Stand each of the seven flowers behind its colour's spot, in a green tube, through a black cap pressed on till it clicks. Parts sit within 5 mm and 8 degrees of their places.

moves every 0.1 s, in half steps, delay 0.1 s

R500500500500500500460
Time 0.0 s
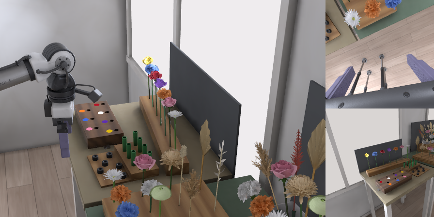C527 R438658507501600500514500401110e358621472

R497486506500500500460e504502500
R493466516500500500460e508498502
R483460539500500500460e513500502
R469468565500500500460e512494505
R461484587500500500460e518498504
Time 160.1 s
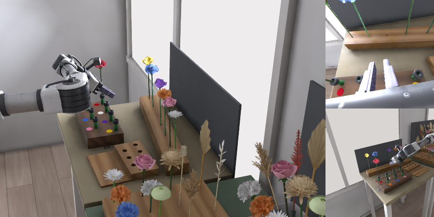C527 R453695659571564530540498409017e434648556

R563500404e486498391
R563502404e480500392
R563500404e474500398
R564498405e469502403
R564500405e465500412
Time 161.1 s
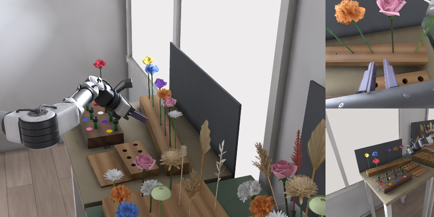C527 R486695610572563530540498408017e421648506

R567500411e465502453
R568502419e471498464
R559506445e485500481
R548508471499500498500e499500498
R527504492e504502503
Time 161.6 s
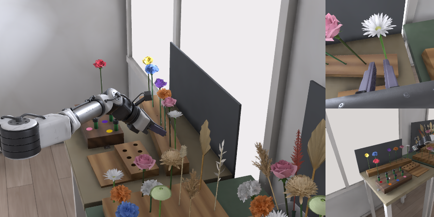C527 R503695589572563530540498408017e413648495

hold
hold
hold
R516504507
R531508515
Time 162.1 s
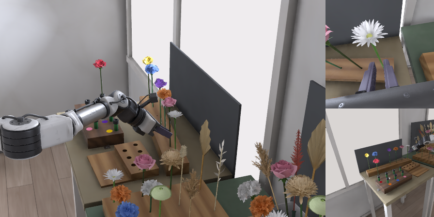C527 R506696588572562530540498408017e414648496

R537508518
R531504515
R518500508
R506498503
hold
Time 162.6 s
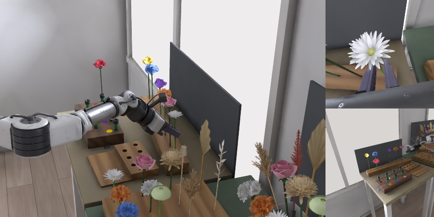C527 R513697591572562530540498408017e418650501

R500498500500500500490
R500500500
hold
hold
hold
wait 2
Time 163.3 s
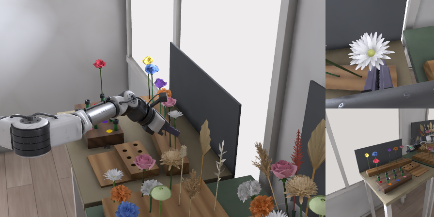C527 R513697591572562530540498408004e418650501

hold
R498476501e497482499
R498452501e496466500
R498432501e494456501
R494430501e491456500
